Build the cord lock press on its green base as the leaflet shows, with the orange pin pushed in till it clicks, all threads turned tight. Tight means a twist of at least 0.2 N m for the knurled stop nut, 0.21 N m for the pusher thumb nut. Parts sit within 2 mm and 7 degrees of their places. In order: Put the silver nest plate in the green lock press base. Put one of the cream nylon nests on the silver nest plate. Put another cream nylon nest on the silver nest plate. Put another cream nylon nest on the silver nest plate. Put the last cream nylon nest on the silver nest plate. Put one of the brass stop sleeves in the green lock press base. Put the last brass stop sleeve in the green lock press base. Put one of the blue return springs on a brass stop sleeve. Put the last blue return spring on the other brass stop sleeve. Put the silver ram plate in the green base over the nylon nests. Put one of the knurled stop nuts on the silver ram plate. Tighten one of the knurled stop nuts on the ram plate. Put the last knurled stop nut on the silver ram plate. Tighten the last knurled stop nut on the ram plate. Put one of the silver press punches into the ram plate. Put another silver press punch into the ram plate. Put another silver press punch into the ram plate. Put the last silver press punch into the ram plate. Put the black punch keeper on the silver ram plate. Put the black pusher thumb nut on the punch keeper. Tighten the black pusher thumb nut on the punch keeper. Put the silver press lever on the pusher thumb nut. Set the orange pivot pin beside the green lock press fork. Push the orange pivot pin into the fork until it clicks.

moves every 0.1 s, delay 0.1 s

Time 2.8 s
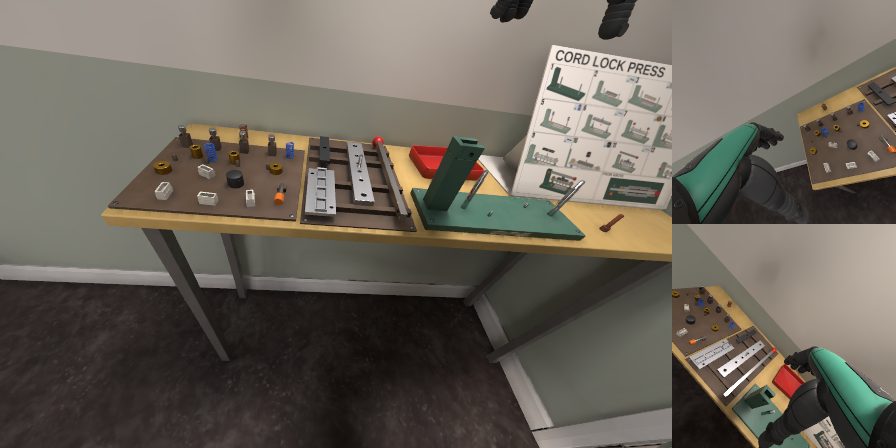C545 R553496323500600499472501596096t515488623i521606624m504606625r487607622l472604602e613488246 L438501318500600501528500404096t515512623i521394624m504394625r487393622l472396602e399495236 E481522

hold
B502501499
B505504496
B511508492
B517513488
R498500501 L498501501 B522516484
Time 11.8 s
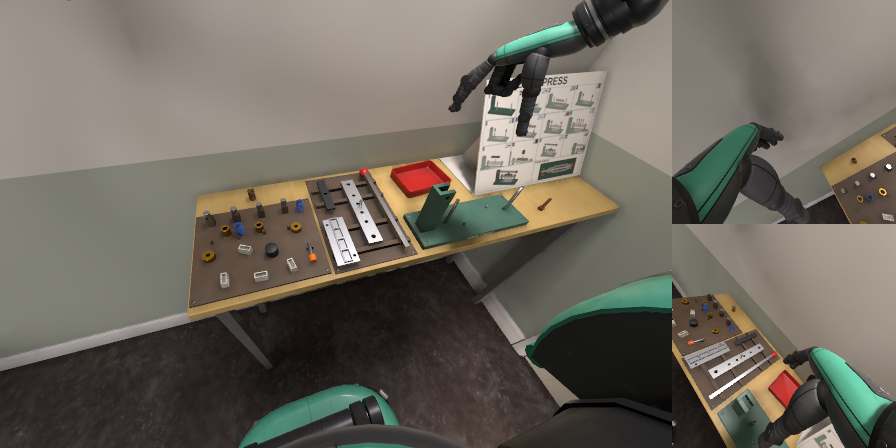C551 R567549348492599485432506574096t515488623i523606624m506606625r490540567l479539560e622522264 L430509346501600500529500404096t515512623i521394624m504394625r487393622l472396602e405516266 E482542

R441540488502467504500e485538530
R435531486504466503500e480531533
R435526483505467502500e477522533
R438519481506468501500e476517530
R443513479507470501500e476510528
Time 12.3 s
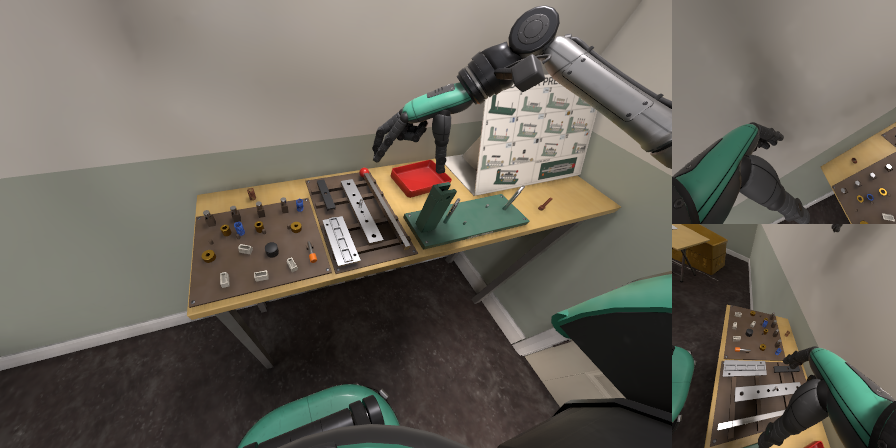C552 R536567341496599487403499523096t515488623i523606624m506606625r490540567l479539560e614539280 L430509346501600500529500404096t515512623i521394624m504394625r487393622l472396602e405516266 E482542

R450510478507473501500e478505524
R458508480507476500500e479503521
R467505483506480500500e482500517
R476504486505485500500e485500513
R484502491503490500500e491499508
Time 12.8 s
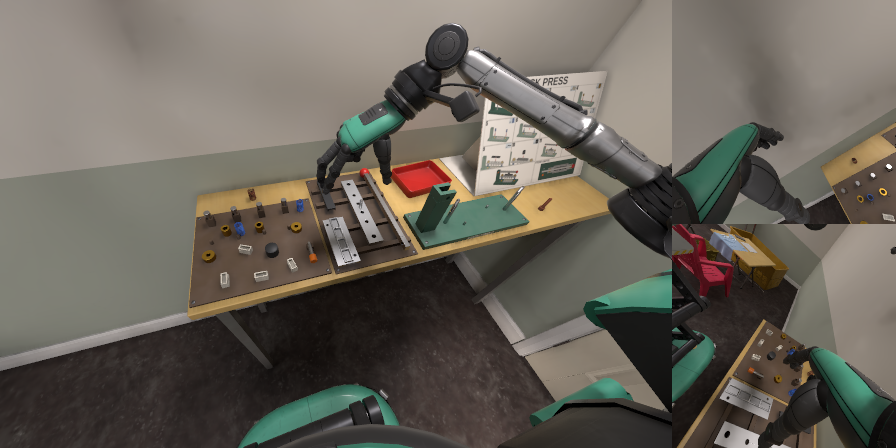C551 R513572332500600498402499478096t515488623i523606624m506606625r490540567l479539560e603542293 L430509346501600500529500404096t515512623i521394624m504394625r487393622l472396602e405515266 E482542

R492501495
hold
R500500499500500500500
hold
hold
R500502500t500504501i500493501m500496500
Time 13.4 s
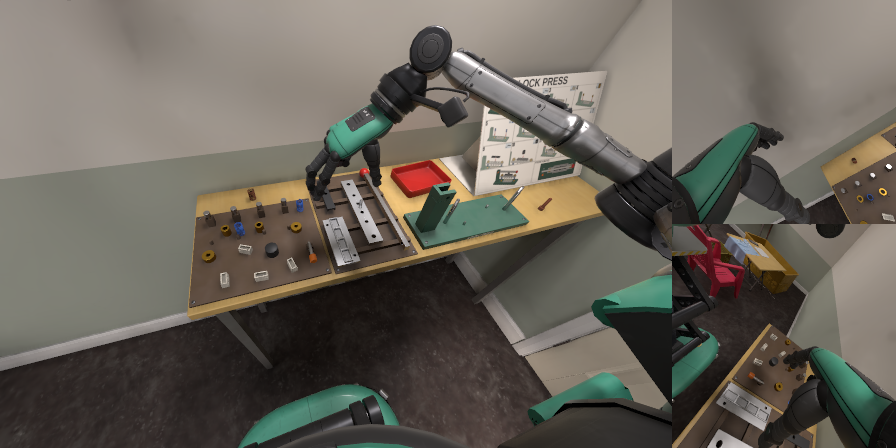C551 R510572330500600500404500472096t515488623i523606624m506606625r490540567l479539560e600542295 L430509346501600500529500404096t515512623i521394624m504394625r487393622l472396602e405516266 E482542

R500507501t500510501i500487501m500490500
R500521501t500511501i500486500m500488500
R500534501500501500500t500513500i501490500m500488500
R500543501t500505500m500495500
R499545501t500505500i500498500m500495500
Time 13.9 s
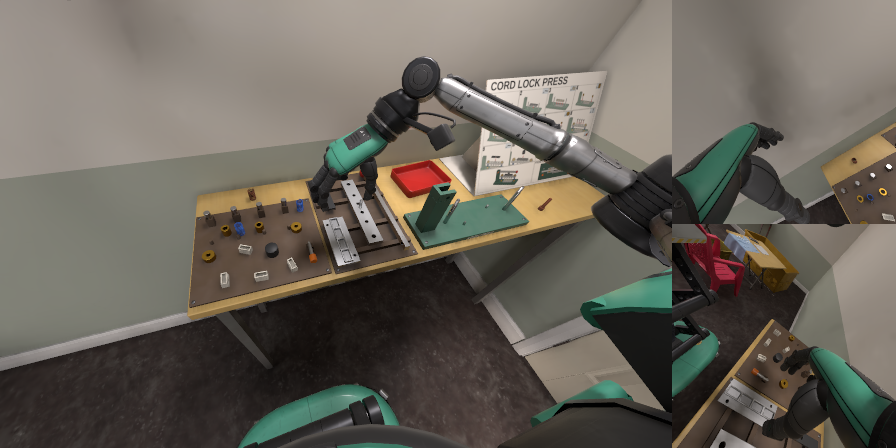C551 R510583331500600500404500473073t515503624i524589625m506592625r490540567l479539560e600545294 L430509346501600500529500404096t515512623i521394624m504394625r487393622l472396602e405516266 E482542

R499545501t500504500i500498500m500498500r500500499
R499542501t500510500i499495500m500496500r500500498l500501498e500510497
R500535500t500501500i500499500m500499500r500500499l500501500
R500526500500501501500i500502500m501499500l500500501
R500517500
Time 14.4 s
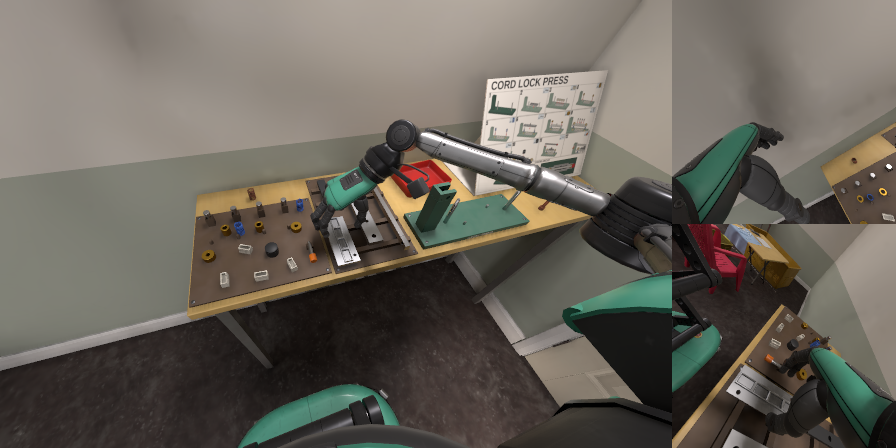C552 R510604331500600500404500473063t515509624i523585625m506588625r490540565l478540559e600551293 L430509346501600500529500404096t515512623i521394624m504394625r487393622l472396602e405516266 E482542

R500510500
R500504500
hold
hold
R500500500
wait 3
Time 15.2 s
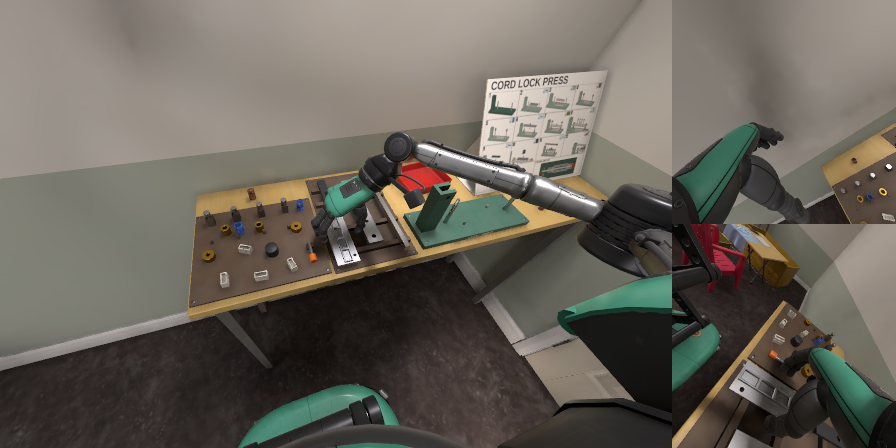C551 R510608331499600499404499474066t515506624i524587625m507588625r490540566l478539560e600553292 L430509346501600500529500404096t515512623i521394624m504394625r487393622l472396602e405516266 E482542

R500504499
R500509499500500499500
R500512499
R500510500
R500507500
R500505500
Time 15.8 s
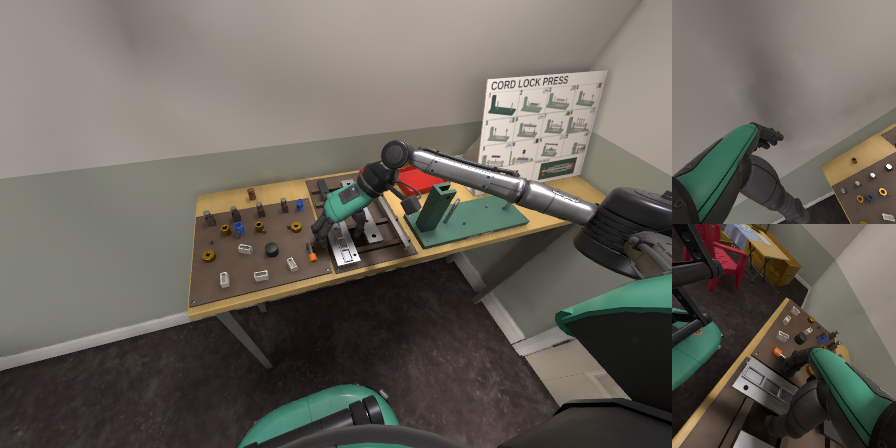C551 R510612331500600499404500473066t515506624i524587625m507588625r490540566l478539560e599554292 L430509346501600500529500404096t515512623i521394624m504394625r487393622l472396602e405516266 E482542

hold
hold
hold
Rt500505500i500495500m500495500 L496501490
R500498500 L491504478e480505484
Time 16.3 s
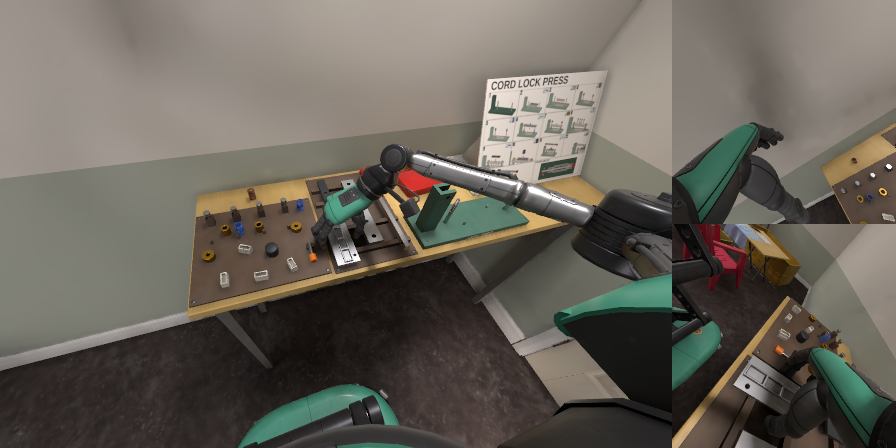C551 R509613331500600499404500474066t515506624i524587625m507588625r490540566l478539560e599555292 L430509346501600500529500404096t515512623i521394624m504394625r487393622l472396602e405516266 E482542

R500489499t500505500i500495500m500495500 L484507466e468501471
R502479499501501500500t500504500i500495500m500495500 L481508458e464502463
R511474502500507500500t500504500i500495500m500495500 L479509452e464502457
R521471505500513500500t500504500i500495500m500495500 L478509450e467504454
R532470508500516500500t500504500i500495500m500495500 L478509450
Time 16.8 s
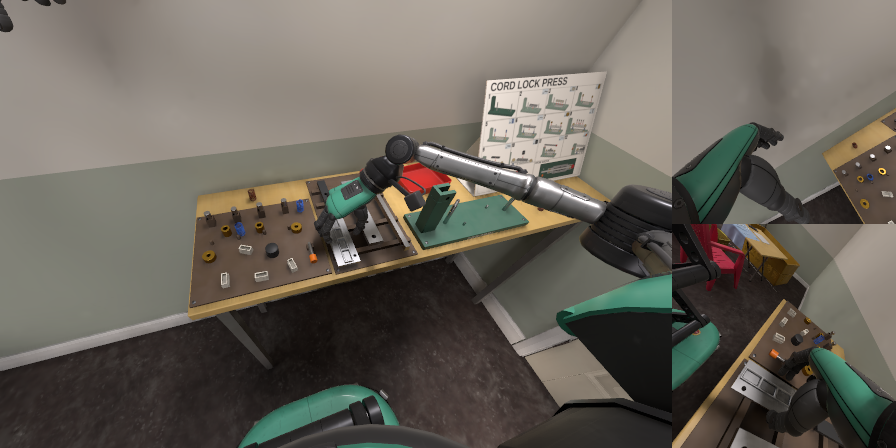C551 R511607331500600500403500477051t515513624i524579625m507580625r490540566l478539560e601552291 L422513329500600501529501404096t515512623i521394624m504394625r487393622l472396602e390518251 E482542

R538468509500517500500t500504500i500495500m500495500 L479510450
R540468510500518500500t500504500i500495500m500495500 L479510450
R540469510499519500500t500504500i500495500m500495500 L478510450
R540469510499518500500t500504500i500495500m500495500 L477509449
R540469510500518500500t500504500i500495500m500495500 L477509449
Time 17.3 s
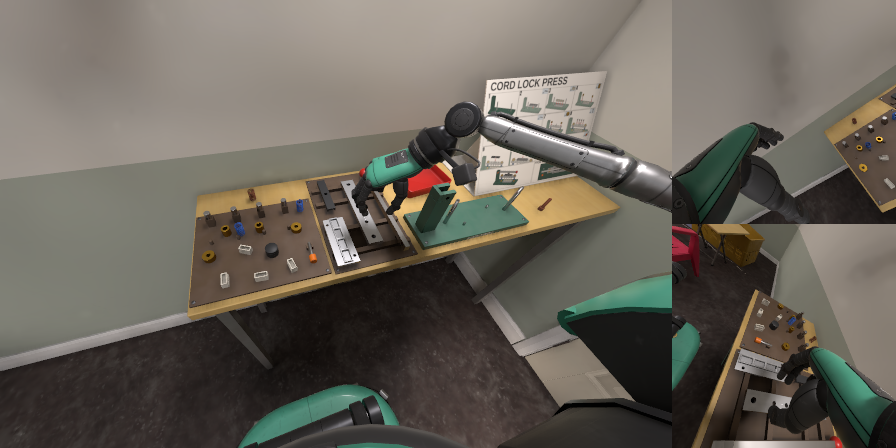C551 R530591336500600500400500509037t515519624i524571625m507572625r490540566l478539560e615540279 L410518304500600502529501404096t515512623i521394624m504394625r487393622l472396602e377523227 E482542

R538471509500518500500t500504500i500495500m500495500 L478509450
R536475508499518500500t499505500i500495500m500495500 L479509451
R535485509500518500500t499505500i500495500m500495500 L481508456
R535494510500519500500t500505500i500495500m500495500 L484507463
R535500509500519499500t500505500i500495500m500495500 L488505473
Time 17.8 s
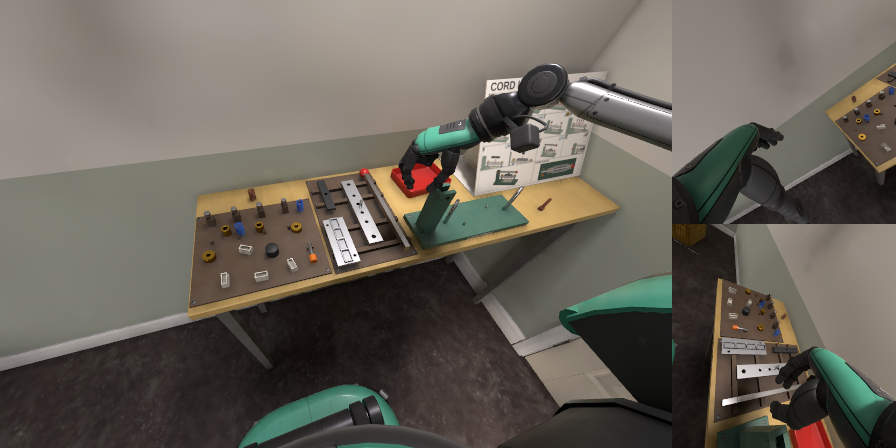C551 R550578341499600500409500541022t515526624i524563626m507563625r490540566l478539560e622528266 L399523279500600501529501404096t515512623i521394624m504394625r487393622l472396602e376525192 E482542

R535501509500519499500t500505500i500494500m500494500 L492503483
R535501509500519500500t500505500i500494500m500494500e504490482 L496502492
R536501510500520500500t500505500i500494500m500494500e504493482
R541501511500519500500t500505500i500494500m500494500e503491483
R545502512500519500500t500505500e502491486 L500499500
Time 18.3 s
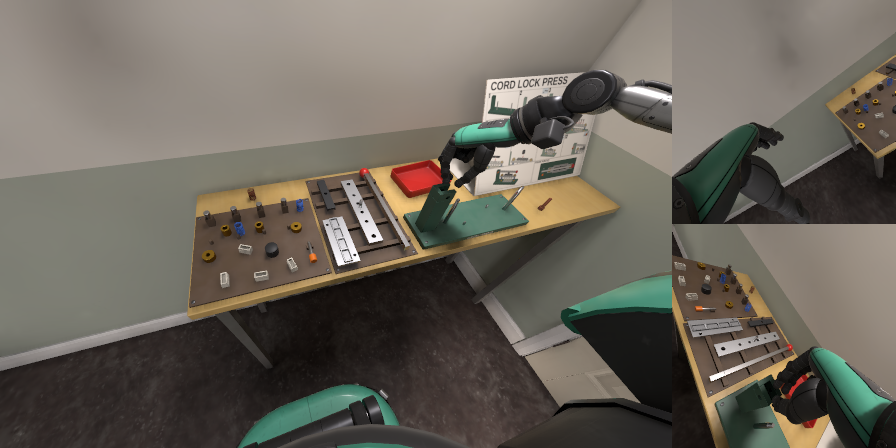C551 R568578345500600499428500570006t515534625i524554626m507554626r490540566l478539560e625522255 L395525270500600501529501404096t515512623i521394624m504394625r487393622l472396602e381524179 E482542

R544507511500519499500t500505500
R539513510500519499500t500505500
R535526509500517500500t500502499i500499499m500499499
R533536509500516500500t500507497i499497498m499497498l501500499
R529544508500514499500t501516494i498493497m499493496r500501498l501500497
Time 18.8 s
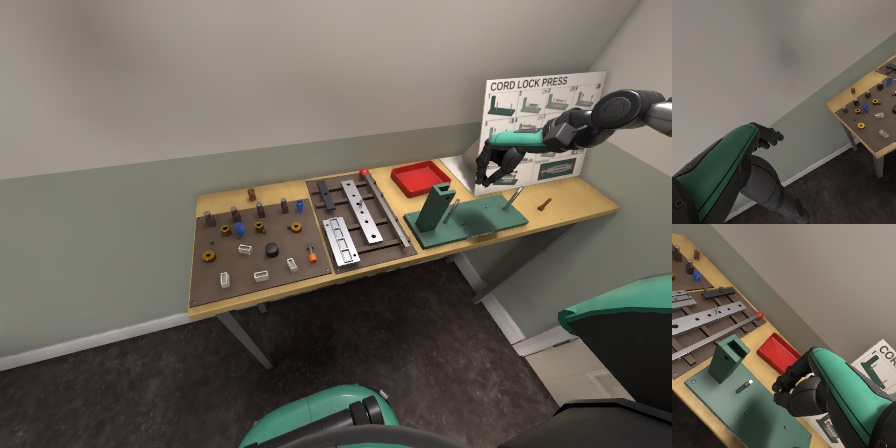C551 R589584350499600499455500589000t515540625i524550626m507551626r490540566l478539560e625519251 L395525270500600501529501404096t515512623i521394624m504394625r487393622l472396602e381524179 E482542

R524545507500512499500t501510497i499496499m499495498r500500497
R515540504501509500500t501502500i499499500m500499500r500500497l501500497
R508532502501505500500r500500497l500500498
R503521501l500500498
R501512500i500498499r500501498l500501499
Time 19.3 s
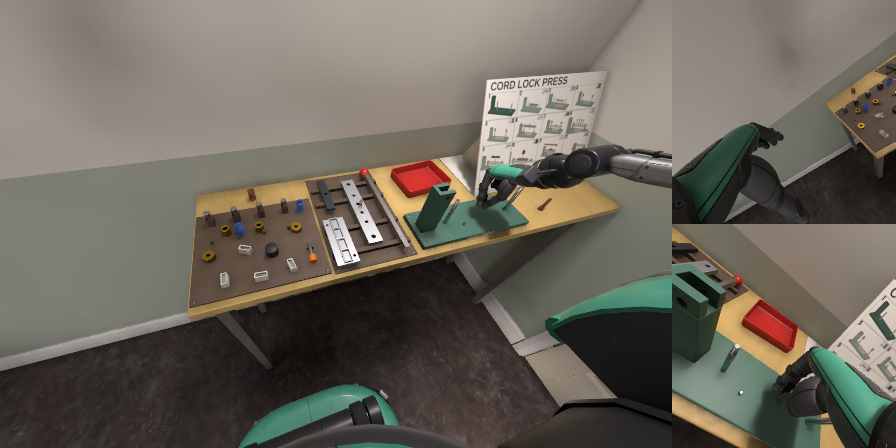C551 R600605353499600499473500596000t515541624i523550625m506550625r490540562l479539556e625521255 L395525270500600501529501404096t515512623i521394624m504394625r487393622l472396602e380524179 E482542

R499505500l500501499
R499502500
hold
hold
hold
R500489499t500500499i500502501m500502500r500500501l500500501
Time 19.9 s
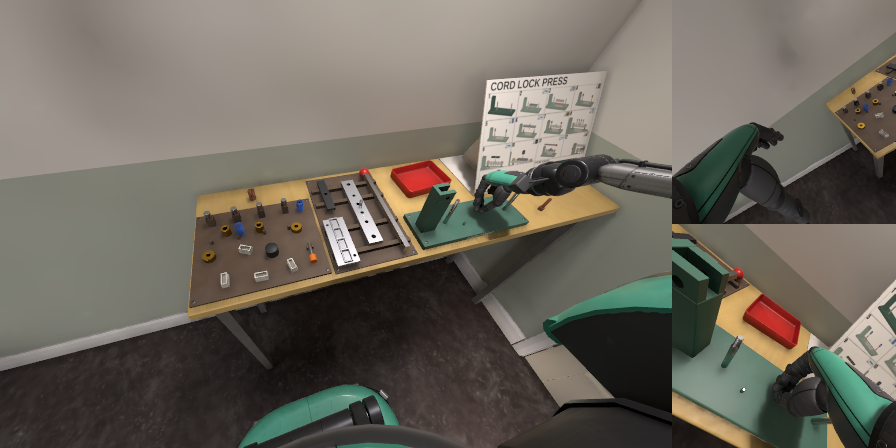C551 R600608353499600500473500596000t515541624i524550625m506550625r490541560l479540554e625522256 L395525270500600501529501404096t515512623i521394624m504394625r487393622l472396602e381524179 E482542

R497478499500499500500t500486501i501515502m501516502r500500502l500500502
R488471497500494500500t500471501i502529501m501529501r500498503l500499504
R479469494500488500500t500468500i501529500m500527500r500498503
R470466491500484500500i498517499m499519499r500500502l501499503
R465464490500484500500i498511498m499511499r500500502
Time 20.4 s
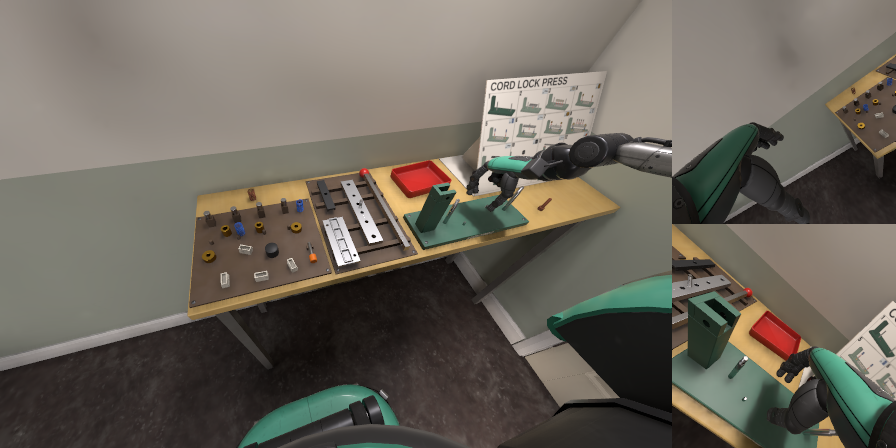C551 R594596352500600500462500593053t515512625i525580627m507579626r491539564l478539558e625520253 L395525270500600501529501404096t515512623i521394624m504394625r487393622l472396602e380524179 E482542

R462464490499484500500r500501501
R461466490499484500500r500501501
R465472491500483500500
R470479492500482501500
R470489493499482501500
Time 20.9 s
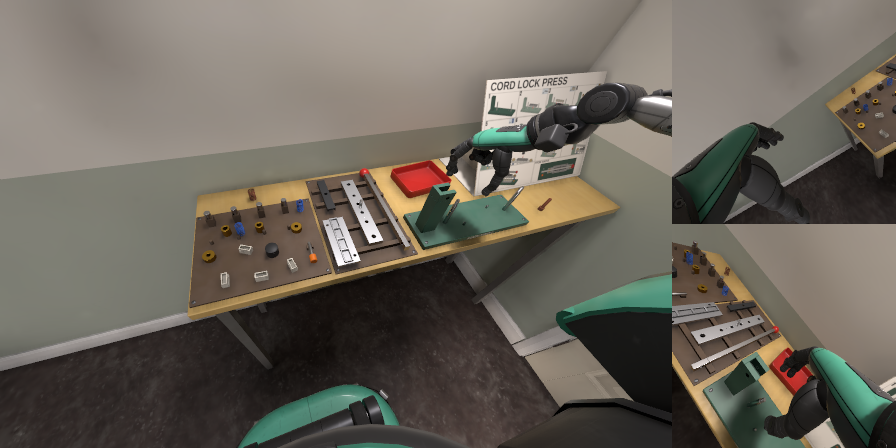C551 R576579347501600500437500577066t515506624i524587625m506587626r491540566l479539560e625519253 L395525270500600501529501404096t515512623i521394624m504394625r487393622l472396602e381524179 E482542

R467496492499482500500
R462500491500481500500
R458500489500481500500
R460500489500482501500
R466501491500482500500
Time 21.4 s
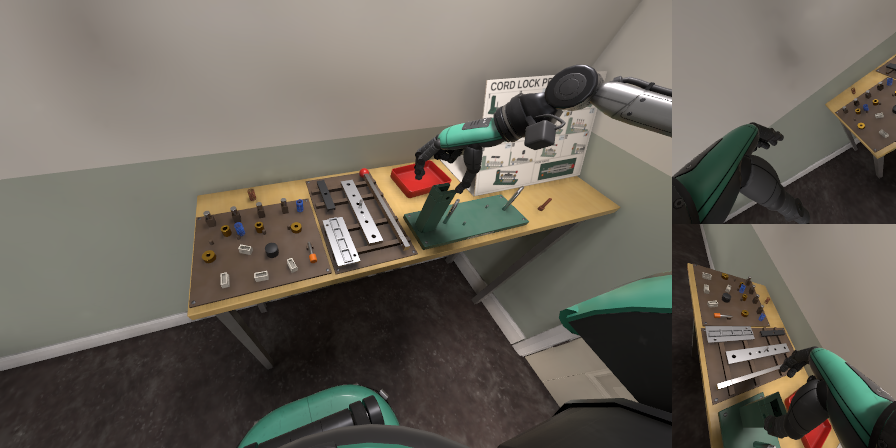C551 R556577342501600499415501552066t515506624i524587625m506587626r491540566l479539560e624525261 L395525270500600501529501404096t515512623i521394624m504394625r487393622l472396602e380524179 E482542

R469506492500481500500
R467512492500481500500
R463520491500482501500
R459524490500483500500
R459526489500483500500
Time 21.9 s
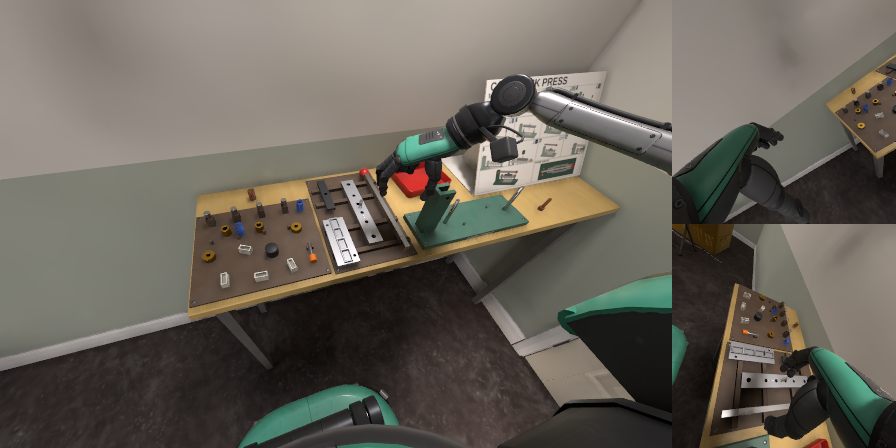C551 R538584338500600500402500521066t515506624i524587625m506587626r491540566l479539560e619533272 L395525270500600501529501404096t515512623i521394624m504394625r487393622l472396602e380524179 E482542

R461525490500482500500e480521526
R462525490500482500500e477521526
R462524491500482501500e475521525
R463526490500483501500e474521522
R466525492500484500500
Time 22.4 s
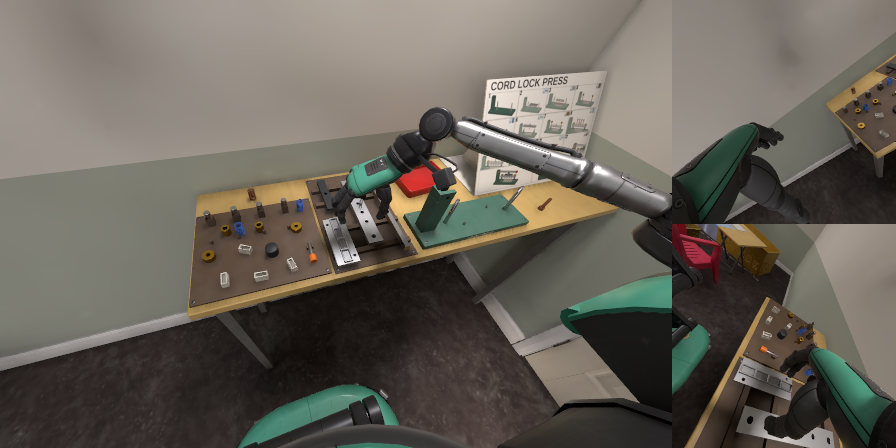C551 R518597333500600499401500489066t515506624i524587625m506587626r491540566l479539560e608545286 L395525270500600501529501404096t515512623i521394624m504394625r487393622l472396602e380524179 E482542

R477523493500488500500
R489520496501493500500
R497514499501497501500
R500509500
R501505500500500500500
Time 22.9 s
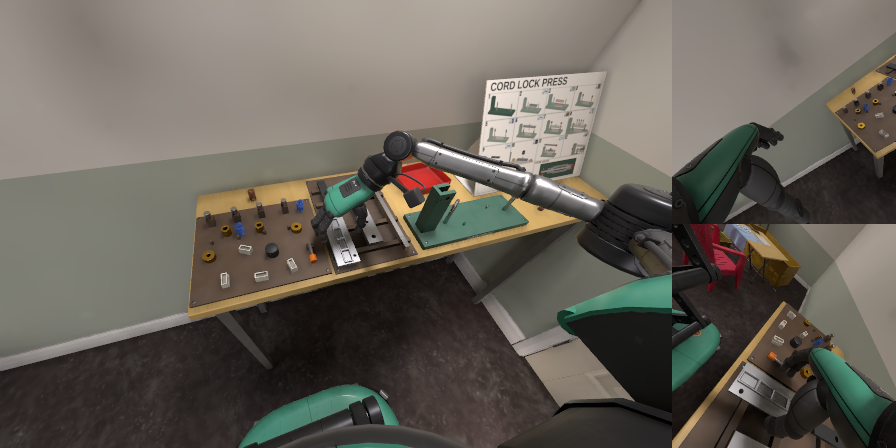C551 R509607331500600500404500473066t515506624i524587625m506587626r491540566l479539560e600553292 L395525270500600501529501404096t515512623i521394624m504394625r487393622l472396602e381524179 E482542

R500502500
hold
hold
hold
R500504500
R500509500500500501500
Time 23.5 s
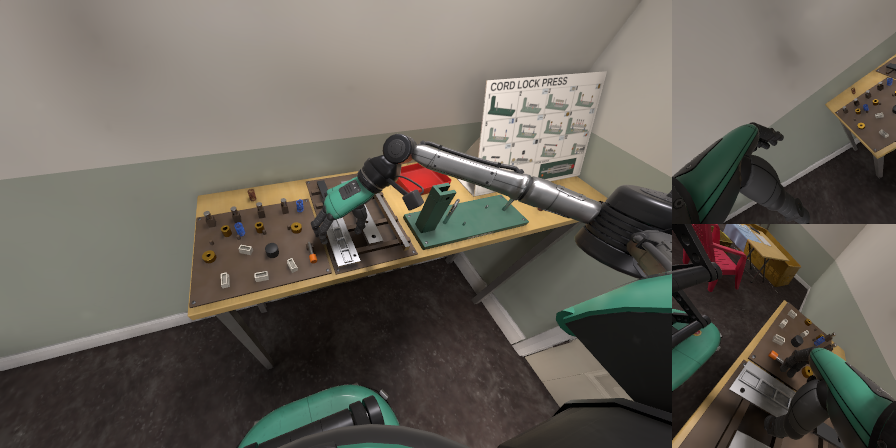C551 R509608331500600500404500474066t515506624i524587625m506587626r491540566l479539560e599553292 L395525270500600501529501404096t515512623i521394624m504394625r487393622l472396602e381524179 E482542

R500512500
R500511500
R500508500
R500504500
R500502500
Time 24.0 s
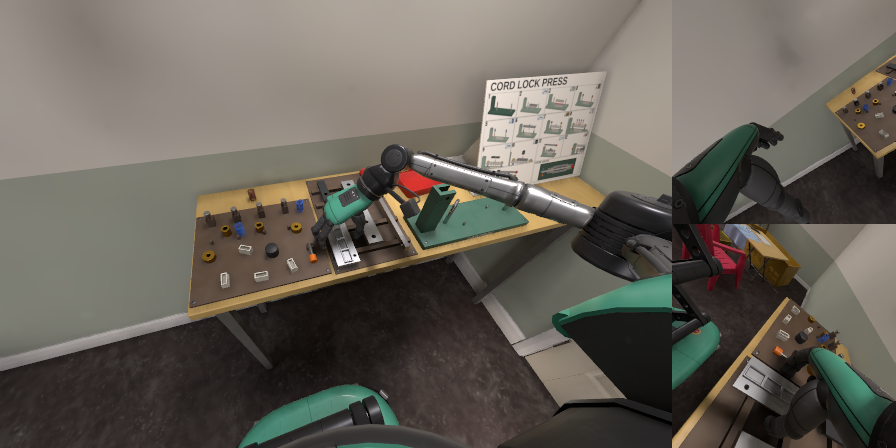C551 R509613331499600500404499474066t515506624i524587625m506587626r491540566l479539560e599555292 L395525270500600501529501404096t515512623i521394624m504394625r487393622l472396602e381524179 E482542

hold
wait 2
Rt500506500i500494500m500495499
hold
Rt500506500i500494500m500495500
Rt500505500i500495500m500495500
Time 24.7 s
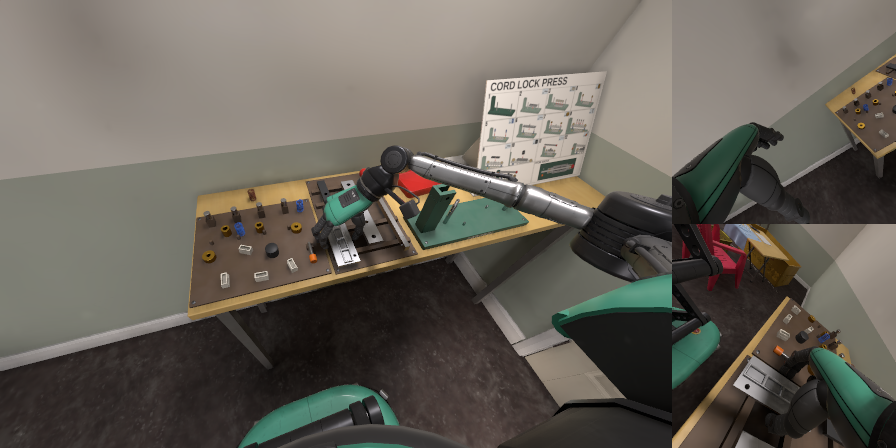C551 R509614331499600500404499474058t515510624i524583625m506583625r491540566l479539560e599555292 L395525270500600501529501404096t515512623i521394624m504394625r487393622l472396602e381524179 E482542

Rt500504500i500495500m500495500
Rt500499500i500495500m500495500
Rt499500500i500500501m500501500
Rt500511499i500496500m500497499r499500499l500500499
Rt501524497i499491499m500491498r499500497l500500497
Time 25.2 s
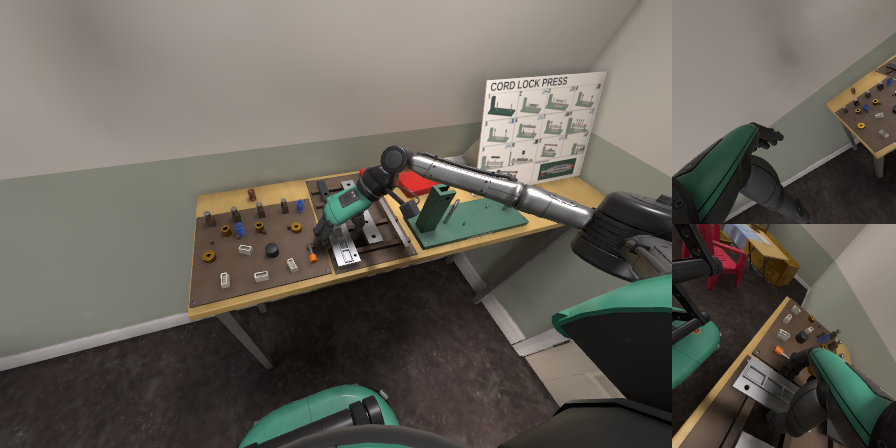C551 R509614331499600500404499474051t515512624i524577626m506578625r491540566l479539560e599555292 L395525270500600501529501404096t515512623i521394624m504394625r487393622l472396602e381524179 E482542

Rt502529494i499486497m500487497
R500494500m500487497r500500497l501500497
R501484500t502529493i499483497m499484496r500500497
R507475501500504500500l501501498
R516471504500510500500i498484497r500501497l500500498
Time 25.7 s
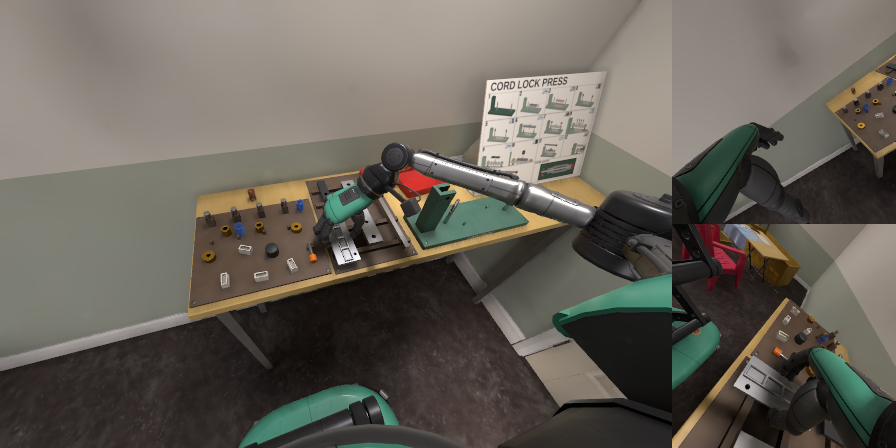C551 R509611331499600500404499473046t515516624i524577625m506577625r490540561l479539556e599554292 L395525270500600501529501404096t515512623i521394624m504394625r487393622l472396602e381524179 E482542

R526470507500515500500
R535469508499517500500t503530493m500486496r500501497l500500498
R540469509499517500500
R541469510500518500500
R540469510500519500500r500501499l500501499
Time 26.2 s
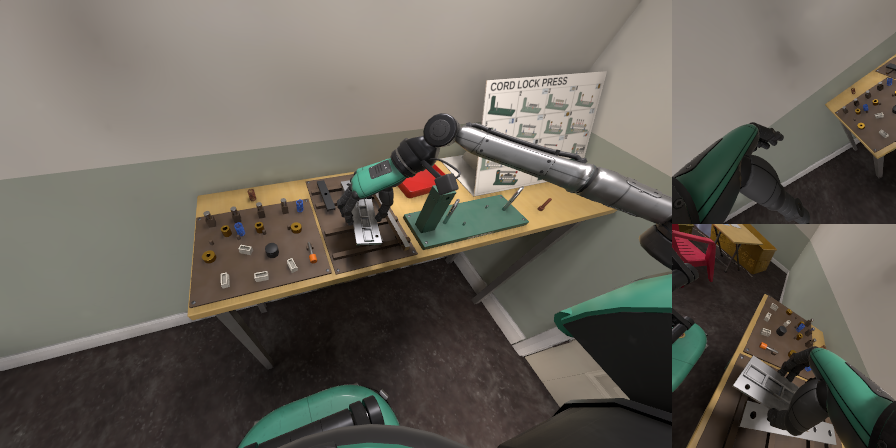C551 R524596334499600500400499498046t515515625i523576626m506577625r490541558l479540553e611544283 L395525270500600501529501404096t515512623i521394624m504394625r487393622l472396602e381524179 E482542

R540469510499518500500
R539470510499518500500
R538472509500518500500r500501499l500501499
R536479509500518499500
R535488509500519500500
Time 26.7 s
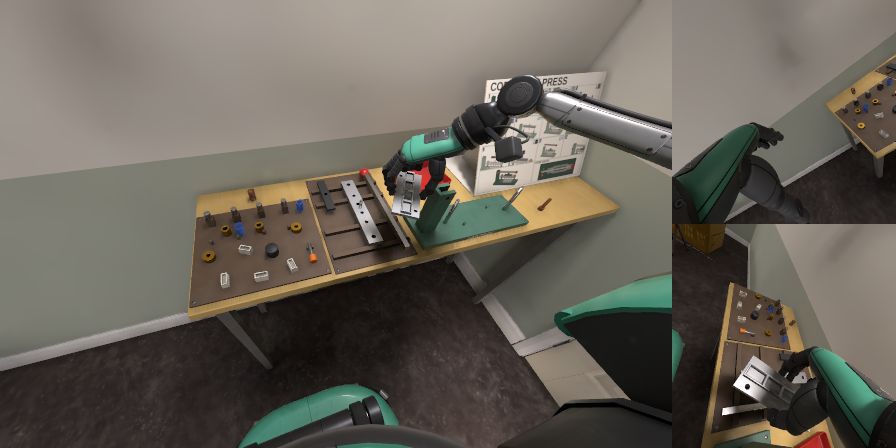C551 R544581339499600500405499531046t515515625i523576625m506577625r490542556l478541552e621531269 L395525270500600501529501404096t515512623i521394624m504394625r487393622l472396602e381524179 E482542

R535496509500519500500
R535499509500519500500e506489480
R534499509500519499500
R534499509500520499500
R538501509500519500500
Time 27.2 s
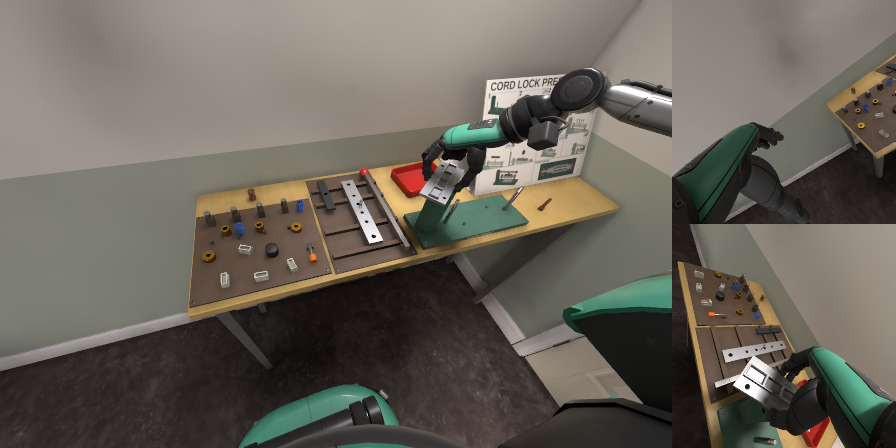C551 R563577344499600500421499562046t515515625i523576625m506577625r490542556l478541551e624523258 L395525270500600501529501404096t515512623i521394624m504394625r487393622l472396602e380524179 E482542

R544502511500519500500
R545505512500519500500
R542509511500519500500
R537518510500518499500
R534531509500517499500
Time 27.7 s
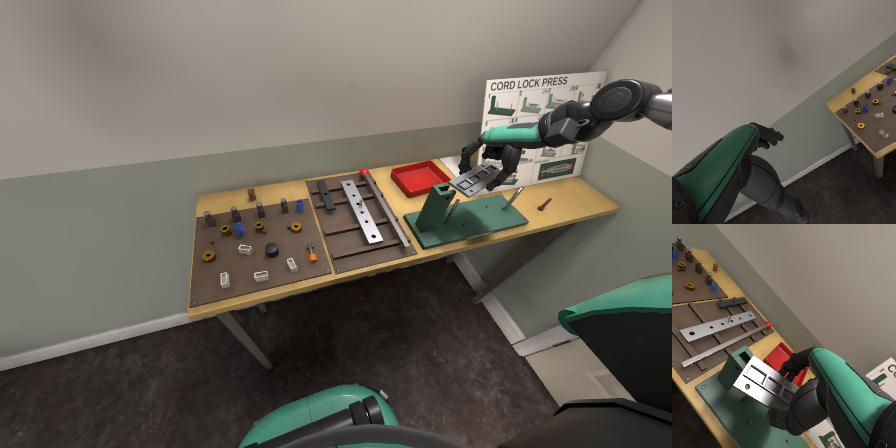C551 R584580349499600500447500585046t515515625i523576625m506577625r490542556l478541551e625518251 L395525270500600501529501404096t515512623i521394624m504394625r487393622l472396602e380524179 E482542

R531540508500515499500
R527545507500513500500
R520542505501510500500
R511536503501507499500
R505526501
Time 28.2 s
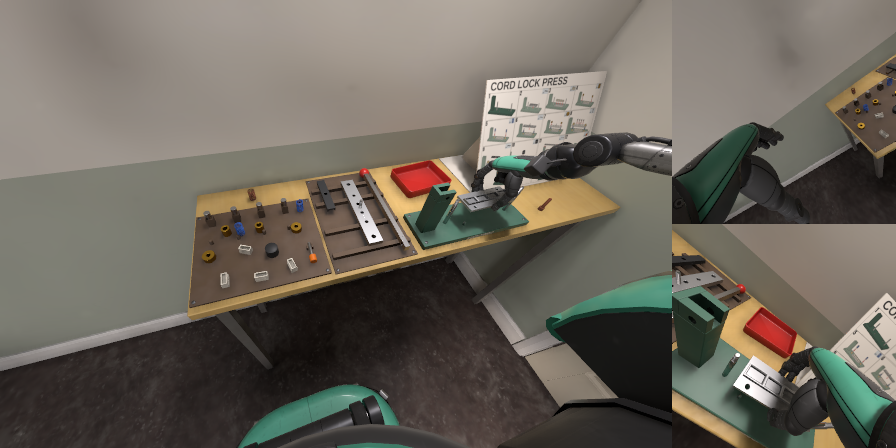C551 R599600353499600500470500596046t515515625i523576625m506577625r490542556l478541551e625520254 L395525270500600501529501404096t515512623i521394624m504394625r487393622l472396602e380524179 E482542

R501516500
R500508500500500500500
R499503500
hold
hold
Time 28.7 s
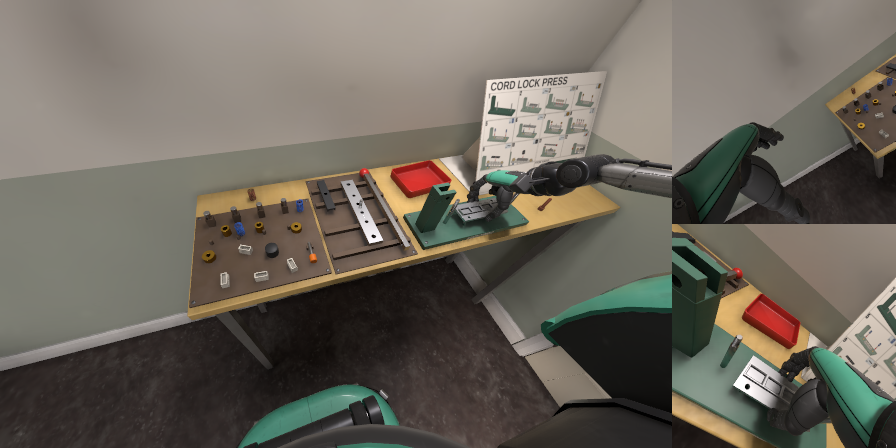C551 R601608353499600500473500596046t515515625i523576625m506577625r490542556l478541551e624522257 L395525270500600501529501404096t515512623i521394624m504394625r487393622l472396602e380524179 E482542

hold
Rt501530492
hold
hold
R500501500
R500503501500500499500
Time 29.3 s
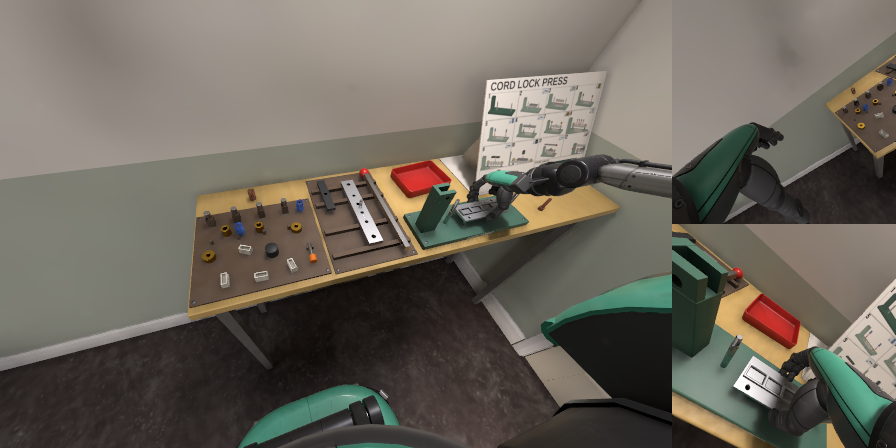C551 R601608353499600500473500596046t514516624i523576625m506577625r490542556l478541551e624522257 L395525270500600501529501404096t515512623i521394624m504394625r487393622l472396602e380524179 E482542

R500505501499500498500
R500504501499501498500
R500504500
R500503500
R500502499
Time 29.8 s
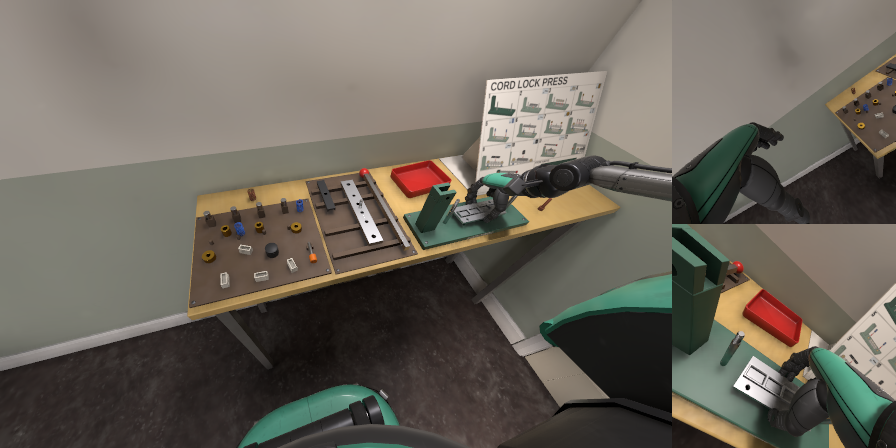C551 R601610354502600499474502597046t514516624i523576625m506577625r490542556l478541551e624523258 L395525270500600501529501404096t515512623i521394624m504394625r487393622l472396602e380524179 E482542

R500502500
R500502500
R500502500t503530493
R500502500
R500503500
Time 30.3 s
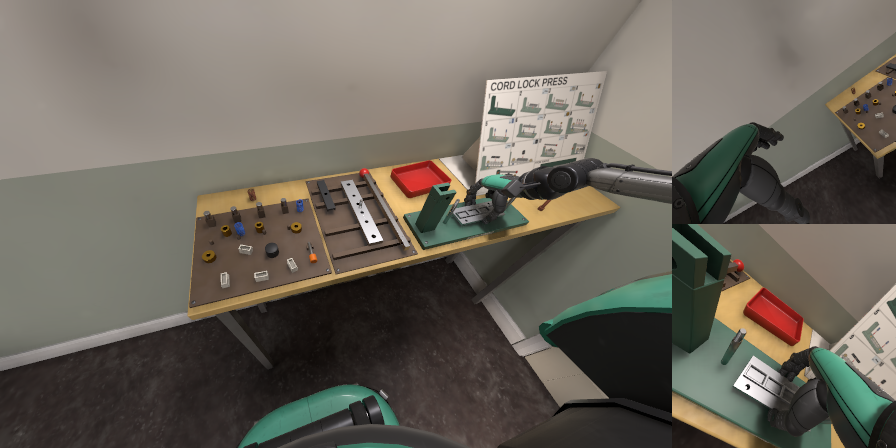C551 R601612354502600499474502597046t515515624i523576625m506577625r490542556l478541551e624524258 L395525270500600501529501404096t515512623i521394624m504394625r487393622l472396602e381524179 E482542

hold
R500500500
R500499500
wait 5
R500500500t501519497i499491499m500491498
Rt500503500i500498500m500498500
Rt500499500i500501500m500501500
Rt500499500i500502500m500502500
